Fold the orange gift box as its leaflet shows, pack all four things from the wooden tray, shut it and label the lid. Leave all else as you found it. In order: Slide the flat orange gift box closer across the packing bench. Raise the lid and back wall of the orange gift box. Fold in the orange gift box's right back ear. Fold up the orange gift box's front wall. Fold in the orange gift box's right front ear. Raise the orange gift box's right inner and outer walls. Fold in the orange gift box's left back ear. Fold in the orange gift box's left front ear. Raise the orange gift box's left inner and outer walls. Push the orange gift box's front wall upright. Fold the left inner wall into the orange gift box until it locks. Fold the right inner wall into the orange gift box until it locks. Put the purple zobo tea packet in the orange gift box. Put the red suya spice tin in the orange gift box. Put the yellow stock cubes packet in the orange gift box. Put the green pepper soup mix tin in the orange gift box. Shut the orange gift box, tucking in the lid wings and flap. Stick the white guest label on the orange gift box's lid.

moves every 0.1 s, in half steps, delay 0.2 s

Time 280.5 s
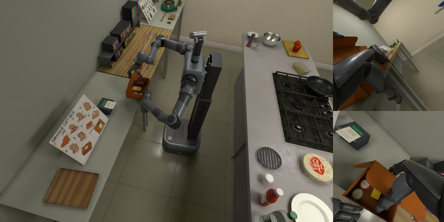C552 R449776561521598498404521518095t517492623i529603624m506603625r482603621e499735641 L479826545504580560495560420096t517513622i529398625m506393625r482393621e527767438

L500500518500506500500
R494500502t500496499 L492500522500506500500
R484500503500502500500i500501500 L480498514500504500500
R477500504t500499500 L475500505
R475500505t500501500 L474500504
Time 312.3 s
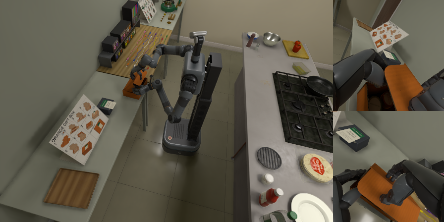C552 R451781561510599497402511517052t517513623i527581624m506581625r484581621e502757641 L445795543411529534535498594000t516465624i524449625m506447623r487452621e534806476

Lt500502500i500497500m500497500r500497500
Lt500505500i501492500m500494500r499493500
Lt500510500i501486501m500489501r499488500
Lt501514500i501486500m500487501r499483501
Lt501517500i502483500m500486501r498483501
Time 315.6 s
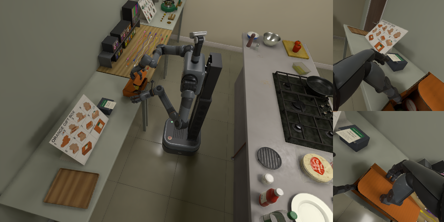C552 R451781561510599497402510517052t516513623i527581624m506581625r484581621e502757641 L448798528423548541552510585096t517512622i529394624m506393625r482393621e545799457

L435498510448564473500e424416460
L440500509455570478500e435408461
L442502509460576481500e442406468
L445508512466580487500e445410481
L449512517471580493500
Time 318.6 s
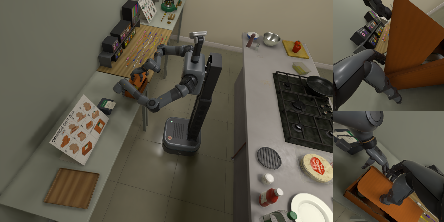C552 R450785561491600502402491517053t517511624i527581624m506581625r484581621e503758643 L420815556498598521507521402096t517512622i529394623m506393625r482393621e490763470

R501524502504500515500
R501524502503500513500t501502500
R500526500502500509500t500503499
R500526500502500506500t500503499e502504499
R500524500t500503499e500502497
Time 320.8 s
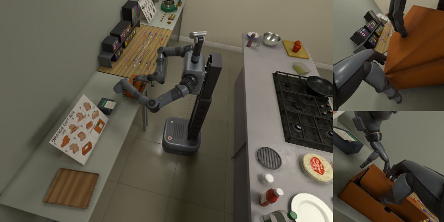C552 R452800561460591511410459515052t517513624i527582624m506581625r484581621e505765642 L420815556498598521507521402096t517512622i529394623m506393625r482393621e490763470

R507510496494500481500t500487500i501513500m500515499r499511500e500500500
R507510496494500474500t501486500i501512500m500508500e500498503
R507512499493500470500t501484499i500503500m500501500
R507514499491500468500t501486499i500498500
R506514500490500467500t501488498m500499500
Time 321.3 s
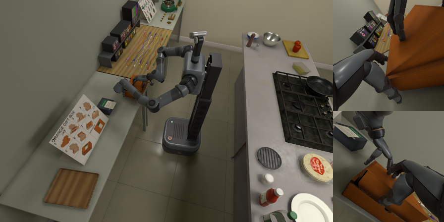C552 R454801560475596507405474516073t517506624i528596625m506595624r483593621e506765643 L420815556498598521507521402096t517512622i529394623m506393625r482393621e490763470

R504514499492500465500t500498500i500499500
R503510500491500468500t500510501i500497501m500497501
R500508500492500472500t500517502i500494501m500494501
R500508500494500481500t500521501i499491501m500493501
R503510500t500514500i500494500
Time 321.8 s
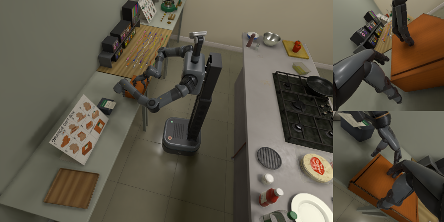C552 R456804560503600499402503517078t518500624i528593625m506596624r483593621e506767643 L420815556498598521507521402096t517512622i529394623m506393625r482393621e490763470

Rt499491499i500505499m500499501
Ri501508499
Ri501508499m500502501
Ri500502500
R501510502i500499500 L497500500
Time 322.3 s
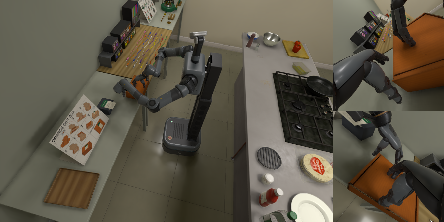C552 R456803560507600498402507517074t517502624i528594625m506592624r483593621e506767643 L420815556498598521507521402096t517512622i529394623m506393625r482393621e490763470

R501500502500500497500 L493496495
R504488502500500500500e498490504 L489492491
R513486502502500512500e501490510 L486490486
R523490502504498523500 L484488484
R531498503507496533500 L488486486
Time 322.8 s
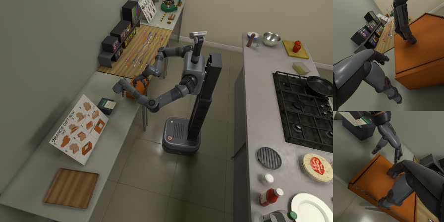C552 R457802560505600498402505517076t516501624i528593625m506594625r483593621e506766643 L418814554499598521507521402096t517512622i529394623m506393625r482393621e490763470

R531504503507498539500m500499499 L490484488
R524518501506498542500 L492484488
R513528500508498540500 L494482490
R503526497506500532500e500508494 L495478488e498484494
R494518500502500521500e499502496 L497474487e499482493
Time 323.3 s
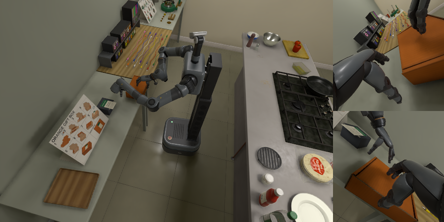C552 R462804561472596504405471514076t516501624i528593625m506593624r483593621e509767646 L415810551498598521507521402096t517512622i529394623m506393625r482393621e489761470

R484510503502500512500e500498500 L498474488e499486493
R477506507e500496503 L499474490
R472500508e498492504 L498476491
R472498508e500494506 L499482493
R490492503499500493500e498492504 L499490496
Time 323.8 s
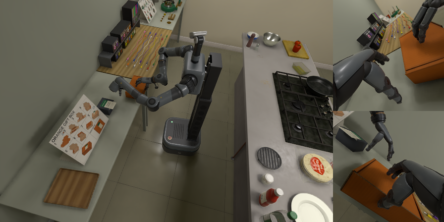C552 R459807561458591507410458513077t516500623i528593625m506593624r483593621e509768645 L414803548498598521507521402096t517512622i529394623m506393625r482393621e489757468

R509482498497500484500
R507470496495500475500
R499460498494500468500
R494454502496500464500
R494456502494500465500
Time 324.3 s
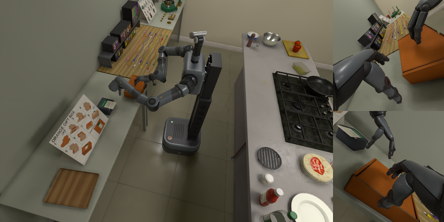C552 R457802561472596504405471514076t517500624i528593625m506593624r483593621e508766646 L414801547498598521507521402096t517512622i529394623m506393625r482393621e489756467

R497472500496500477500
hold
hold
hold
R492494525498496479500t500503500i500497500m500497500r500497500e506484519 L513490476499488498500t500495501i500502501m500503500r500503500
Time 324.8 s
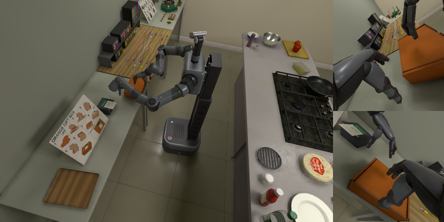C552 R457795561492600501401492515076t517501624i528593625m506593624r483593621e506762646 L414801547498598521507521402096t517512622i529394623m506393625r482393621e489756467

R486486551494490455500t500505500i499495500m500495500r500495500e513474534 L530478446496472495500t500490501i499508501m500508500r501509500
R484476574491484442500t500505500i499494500m500495500r500495500e522468547 L548468417494458492500t500486501i499511501m500512500r501512500
R484472592488476442500t500505500i499494500m500495500r500495500e529474549 L561462399492448491500i499512500m500512500r501512500
R489466614480460464500t500505500i499495500m500495500r500495500e555478571 L571458385492440491500i499511500m500512500r501512500
R495464627474446494500t500504500i499495500m500495500r500495500 L574458383491436492500i499512500m500512500r501512500
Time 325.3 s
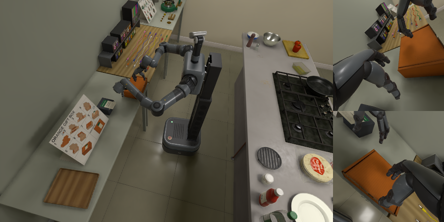C552 R455792574525597497403525505066t517505624i527587625m506588624r484588621e509758652 L421796533498599517531516406081t517502623i528404625m506403625r483404621e498752454

R505466627482442525500t500504500i500495500m500495500r500495500 L570458388488438492500t499497498i499512500m500512500r501512500
R512472613493444545500t500504500i500495500m500495500r500495500 L566458395487442490500t499491500i499512500m500512500r501512500
R514480588502452548500t500504500i500495500m500495500r500495500 L551466412487452490500t500488500i499512500m500512500r501512500
R510486565505464543500t500504500i500495500m500495500r500495500 L533476433489464493500t500488500i499511500m500512500r501511500
R503494534505480525500t500504500i500495500m500495500r500495500 L513488463492480496500t500490500i499506500m500505500r500505500
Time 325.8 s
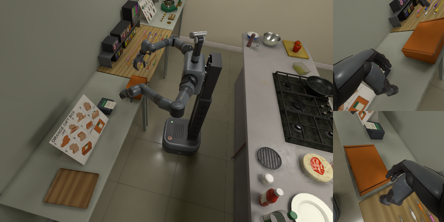C552 R455783605515599497411512456052t517512624i526579625m506580624r484580621e533753674 L439785502498600505578505437051t516491624i526424625m506423625r485423621e529727433

Rt500504500i500495500m500496500r500495500 L502496487t500490500i500504500m500504500r500504500
Rt500504500i500495500m500496500r500495500 Lt500499500i500503500
Rt500504500i500495500m500496500r500495500 L499502498t501490498i499508498m500506499
Rt500504500i500495500m500496500r500495500 Lt500496500i500500499m500501500
Rt500505500i500495500m500496500r500495500 Lt500493499i500502499m500502499 B500500499
